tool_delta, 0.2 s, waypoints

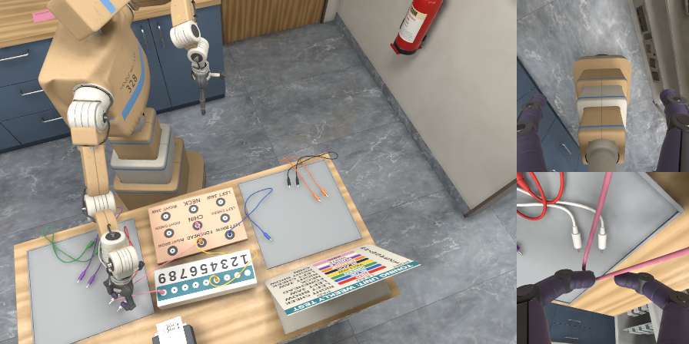R -403 1236 193, -27 91 -32, 78 0 -63, 19, tips 0 -16 127, 0 19 131. L -171 1123 945, 0 100 0, 0 0 -100, 126, tips 0 75 146, 0 -74 147. Base. Camera 1310, 3 88 48, 100 -3 0

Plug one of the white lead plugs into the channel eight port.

R504498529500499500517t500483508i500500500 L500500500 B500500500
